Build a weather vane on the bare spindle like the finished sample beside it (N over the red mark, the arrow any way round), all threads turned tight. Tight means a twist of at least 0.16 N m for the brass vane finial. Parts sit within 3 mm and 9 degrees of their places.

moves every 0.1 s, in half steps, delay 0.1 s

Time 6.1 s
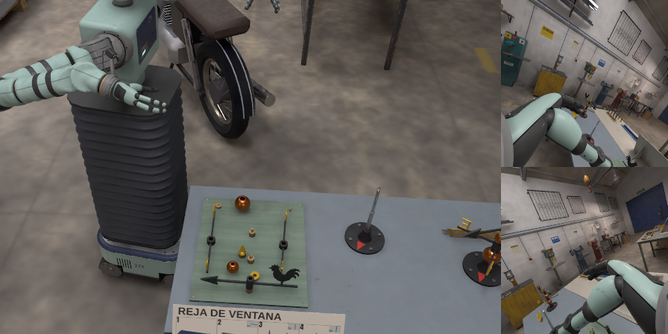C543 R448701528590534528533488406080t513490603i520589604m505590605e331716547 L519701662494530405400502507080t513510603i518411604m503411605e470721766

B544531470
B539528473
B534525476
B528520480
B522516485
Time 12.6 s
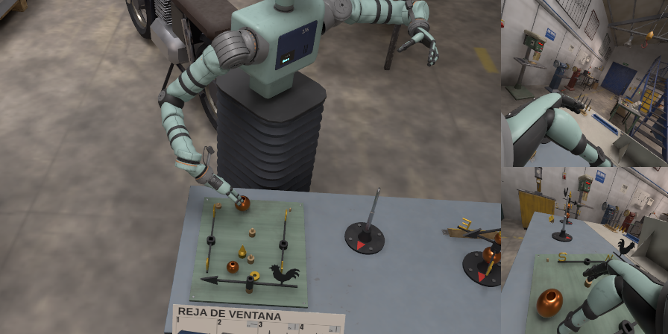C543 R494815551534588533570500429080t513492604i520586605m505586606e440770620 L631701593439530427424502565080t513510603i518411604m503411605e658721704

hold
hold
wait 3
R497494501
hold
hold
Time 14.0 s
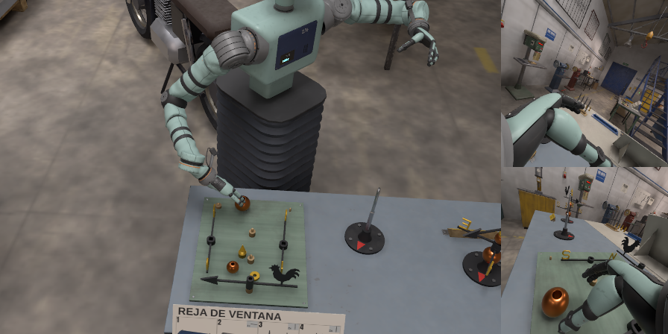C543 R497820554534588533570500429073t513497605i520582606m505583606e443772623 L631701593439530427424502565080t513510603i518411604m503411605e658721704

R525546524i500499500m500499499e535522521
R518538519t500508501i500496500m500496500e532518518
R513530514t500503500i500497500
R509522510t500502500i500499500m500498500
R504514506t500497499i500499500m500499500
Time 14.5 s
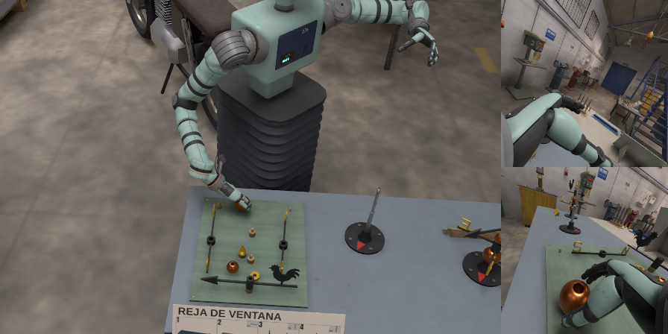C543 R504832559533588533570500429061t513503605i520577606m505578606e451777628 L631701593439530427424502565080t513510603i518411604m503411605e658721704

R501504503t500500499m500498500
Rt500508500i500495500m500495499
Rt500501500i500501500m500499500
Rt500507500i500497500m500496500
Rt500501500i500499500
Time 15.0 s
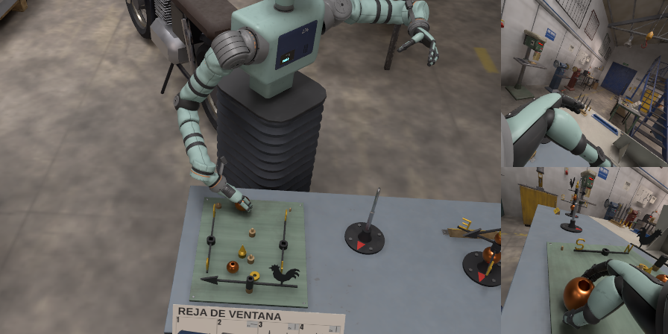C543 R504834560533588533570500429054t513507605i520574606m505573605e452778628 L631701593439530427424502565080t513510603i518411604m503411605e658721704

Rt500503500i500497500m500495500
Rt500499500i500497500m501500500
Ri500497500m500501500
Ri500497500
Ri500501500m500499500
Rt500508500i500497500m500495500
Rt501516499i500493500m500492499
Rt501520497i499491499m500490498
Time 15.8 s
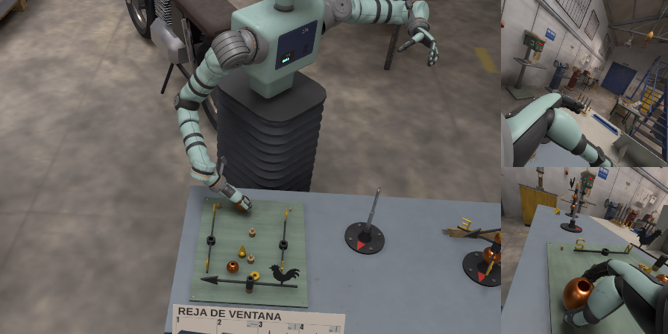C543 R504834560533588533570500429052t513507605i520572606m505572605e452778628 L631701593439530427424502565080t513510603i518411604m503411605e658721704

hold
Rt501519497i499490499m500489498
hold
hold
R499478502
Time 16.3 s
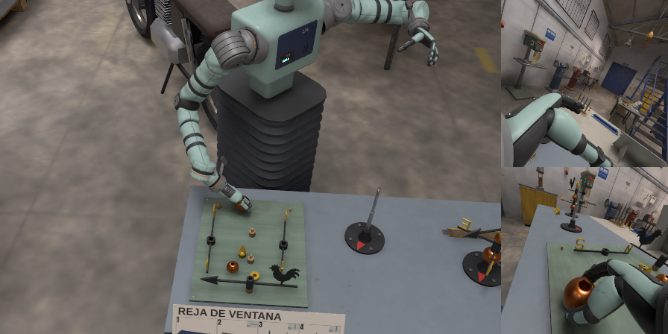C543 R504834560533588533570500429048t513510605i520570605m505571605e452778628 L631701593439530427424502565080t513510603i518411604m503411605e658721704

R502456501
R513434495500498500500
R529420488e483492480
R553426481501496498500e497504462
R574436473501494498500e509514439
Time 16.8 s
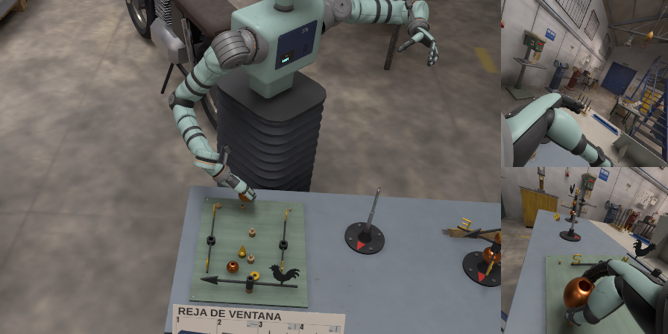C543 R509819558532589533571500429048t513510605i520570605m505571605e448775626 L631701593439530427424502565080t513510603i518411604m503411605e658721704

R582440471500492500500e516518426
R582440470500492500500
R580440469501494498500
R580438471499494497500
R581440473498494499500e546508413
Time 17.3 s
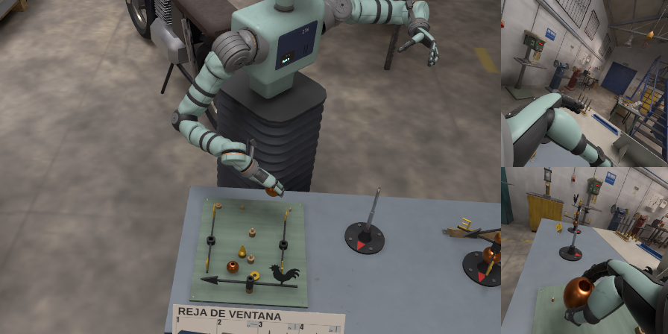C543 R532803550530588536576501434048t513510605i520570605m505571605e452779605 L631701592439530427424502565080t513510603i518411604m503411605e658721704

R581440473500494500500e554504412
R582438471501492498500e555496410
R580438471499492497500e559488412
R579440473498494499500e564484416
R581440473501494498500e570478421
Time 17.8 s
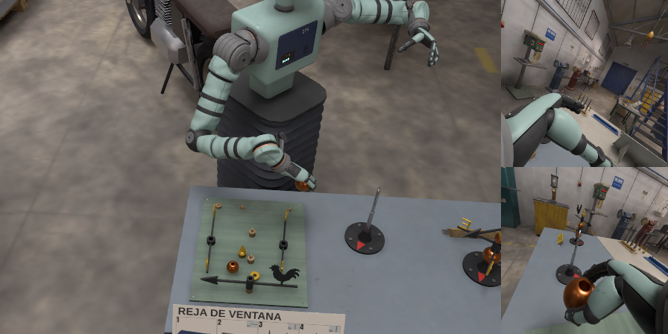C543 R555787541528589537580501440048t513510605i520570605m505571605e466778580 L631701592439530427424502565080t513510603i518411604m503411605e658721704

R580440471501494498500e574474427
R580440471498494499500e577470435
R581446473498494499500e580468445
R578454474499494497500e580468455
R568470479499496497500e569476470
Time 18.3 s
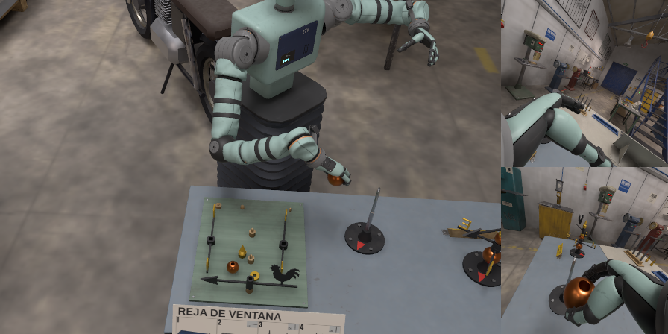C543 R578772533525588539584501445048t513510605i520570605m505571605e487770560 L631701592439530427424502565080t513510603i518411604m503411605e658721704

R556484480498496499500e559482484
R554492479
R558498481499496497500
R560502482
R556504480500498500500
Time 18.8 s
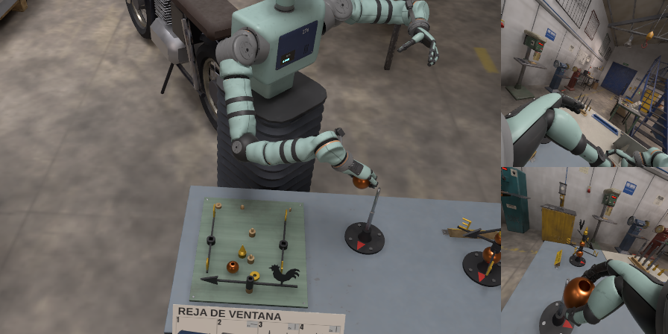C543 R595770527524588540586501449048t513510605i520570605m505571605e505764554 L631701593439530427424502565080t513510603i518411604m503411605e658721704

R546504483
R533502488
R518500494
R504498500
R499498502
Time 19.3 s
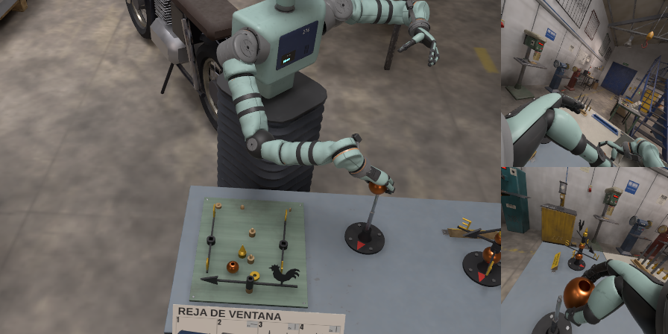C543 R605771523523588541586501449048t513510605i520570605m505571605e516759553 L631701593439530427424502565080t513510603i518411604m503411605e658721704

hold
hold
hold
hold
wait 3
R506500518498500499500
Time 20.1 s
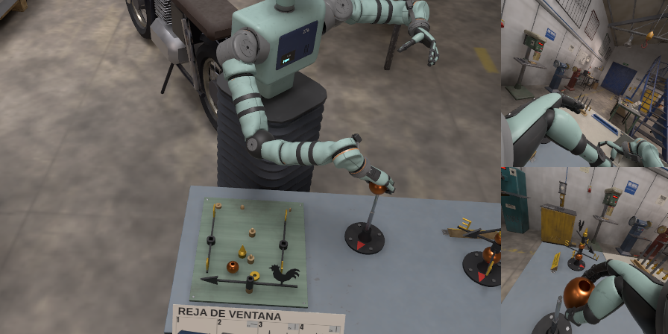C543 R605771523523588541586501449048t513510605i520570605m505571605e516759553 L631701593439530427424502565080t513510603i518411604m503411605e658721704

R516504533496500500500
R518504536
R514504530
R507506518
R502508505
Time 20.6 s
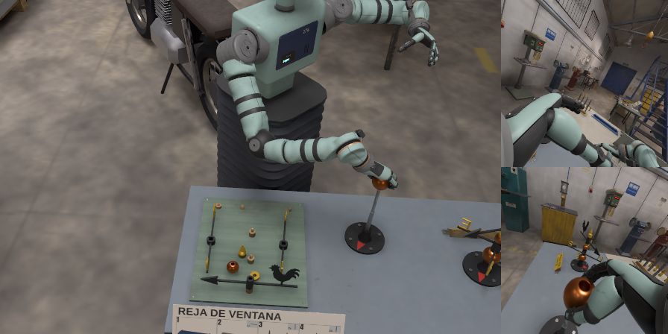C543 R609773530523589539586500449048t513510605i520570605m505571605e517761555 L631701593439530427424502565080t513510603i518411604m503411605e658721704

R498512499
R496518500499500502500
R497520501
R497522501e503512512
R497534501
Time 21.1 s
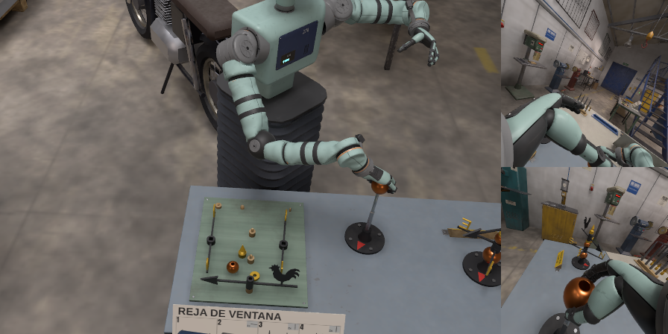C543 R609778530522590539586501449048t513510605i520570605m505571605e517763557 L631701593439530427424502565080t513510603i518411604m503411605e658721704

R497550501
R497564501
R497572501
R497564501
R497546501
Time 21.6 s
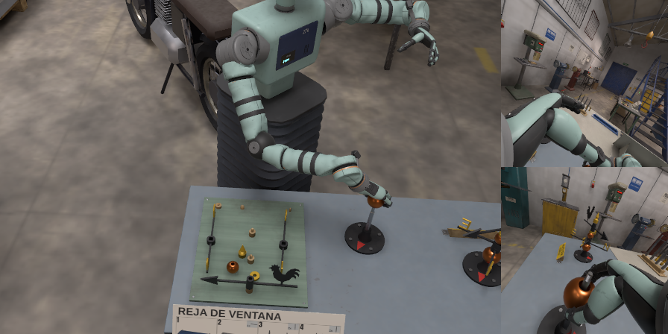C543 R609796530522589539586501449048t513510605i520570605m505571605e517768562 L631701593439530427424502565080t513510603i518411604m503411605e658721704

R497532501
R497524501
R497524501
R497532501
R497550501
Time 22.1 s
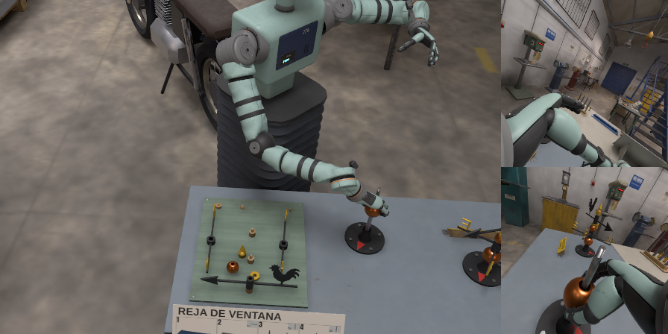C543 R609805530522590539586501449048t513510605i520570605m505571605e517770564 L631701593439530427424502565080t513510603i518411604m503411605e658721704

R497566501
R497564501
R497552501
R499536502
R497518501
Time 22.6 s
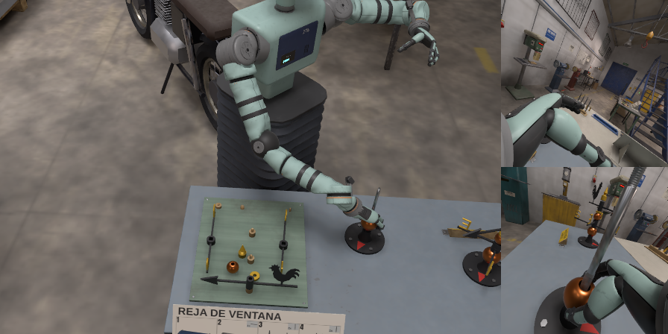C543 R610822531522589539586501449048t513510605i520570605m505571605e520771567 L631701593439530427424502565080t513510603i518411604m503411605e658721704

R497506501
hold
R497498501
hold
Rt501514499i499492500m500492499
Rt500505500i500497500m500497500
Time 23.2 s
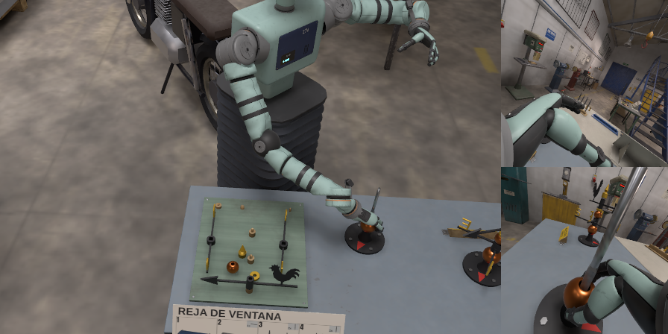C543 R610824530522590539586500449048t513509605i520570605m505571605e522771567 L631701593439530427424502565080t513510603i518411604m503411605e658721704

Rt500499500i500501500m500501500
Rt500499500i500502500m500501500
Rt500499500i500502500m500502500
Rt500498500i500502500m500502500
Rt500497500i500503500m500503500
Ri500502500m500502500
R496494498t500496500i500503500m500502500
R492478492t500495500i500505500m500504500
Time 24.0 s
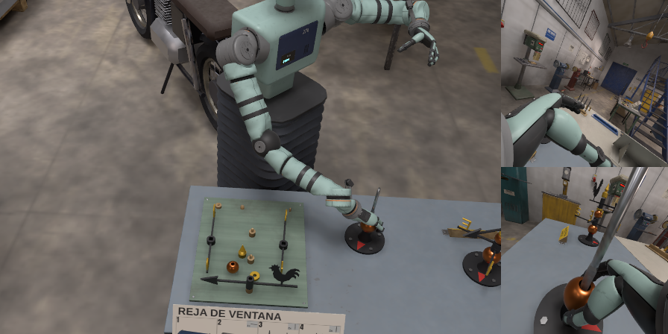C543 R609824530522590539586501449057t513505605i520574606m506575605e522771567 L631701593439530427424502565080t513510603i518411604m503411605e658721704

R487458484t500503500i500498500m500497500
R470444472t500510500i499490500m500490500
R449440466501498498500t500511500m500488500
R423466467501496498500t500501500i500501500m500499500
R401498471503496499500t500510499i500496500m500495499
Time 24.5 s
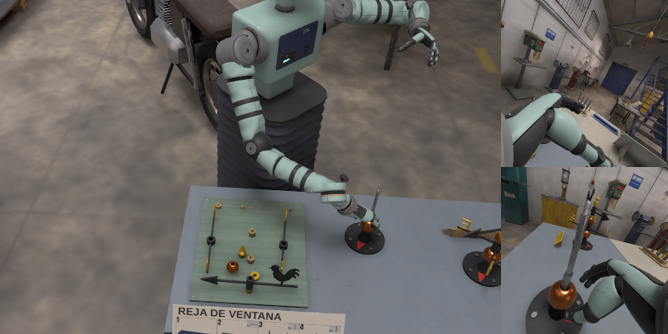C543 R601813524522590538587500450044t513511605i520568606m506567605e515770563 L631701593439530427424502565080t513510603i518411604m503411605e658721704

R394510473503496497500t500503500m500497500
R396514473503494497500i500496500
R406514476503494499500t500504500i500498500m500498500
R418510478503496499500t500499500m499500500
R425508481503496499500t500499500m500501500e467500501
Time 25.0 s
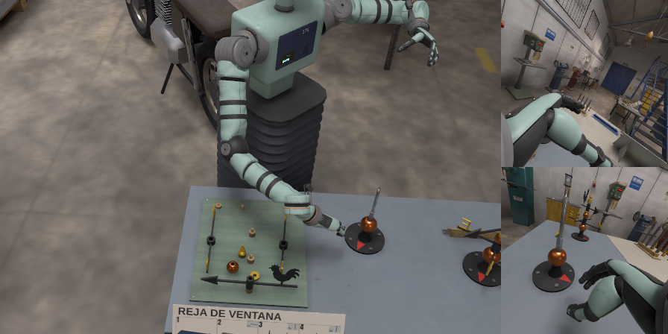C543 R574816517522588541589499454036t513516605i520565606m506564605e496773562 L631701593439530427424502565080t513510603i518411604m503411605e658721704

R426510484m500501500
R417512480502496501500
R408512476502496501500
R415510479503496499500
R428508485
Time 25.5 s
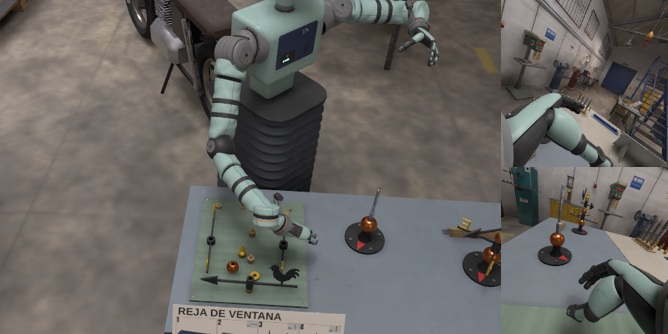C543 R551820511521588543590499457038t513514605i520565606m505565605e485772563 L631701593439530427424502565080t513510603i518411604m503411605e658721704

R432514486502498501500
R433522489502496501500
R454526500
R479524509
R492516508
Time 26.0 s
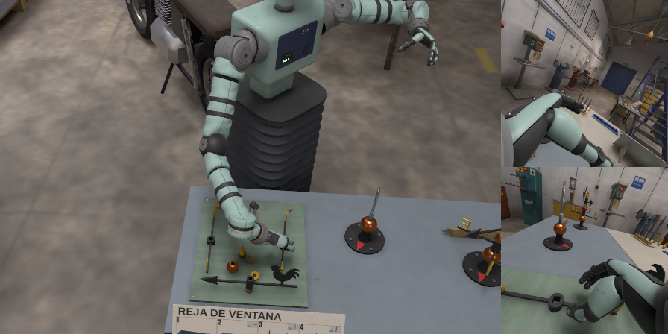C543 R535826508521587545591500459038t513514605i520565606m505565605e480771562 L631701592439530427424502565080t513510603i518411604m503411605e658721704

R498506506500500500500
hold
R501498503
hold
hold
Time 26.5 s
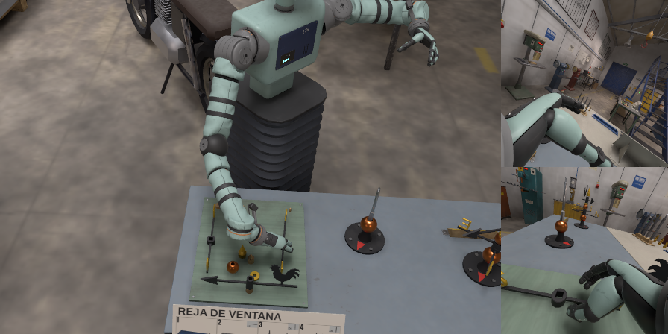C543 R535828509521587545591500459038t513514605i520565606m505565605e480771563 L631701592439530427424502565080t513510603i518411604m503411605e658721704

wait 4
R499496502
hold
hold
R507506518
R514518534
R514528534500498500500
R511534531t500502500i500497500m500497500
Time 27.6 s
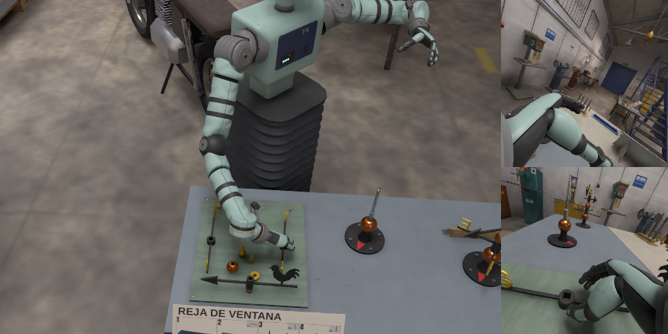C543 R537831514520587545591500459038t513514605i520565606m505565605e479773565 L631701592439530427424502565080t513510603i518411604m503411605e658721704

R509528521t500505499i500497499m500498499
R505518513t500502500m500498500
R501506507i500499500
hold
hold
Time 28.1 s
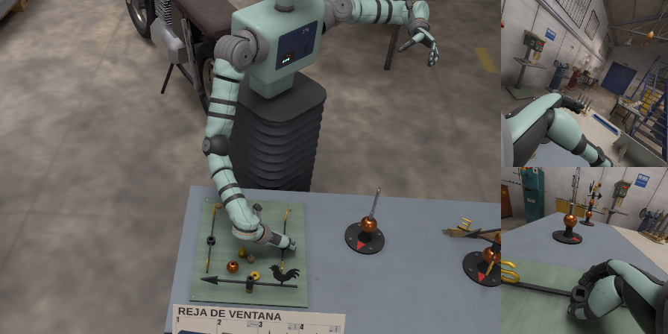C543 R539837518520587546591500460033t513516605i520562605m505563605e481776568 L631701592439530427424502565080t513510603i518411604m503411605e658721704

Rt500503500i500497500m500497500
Rt500505500i500494500m500495500
Rt500505500m500495500
Rt500505500i500494500m500495500
Rt500501500i500499500m500499500
Rt500507498i500496499m500497499
Rt501513496i499494498m500495498
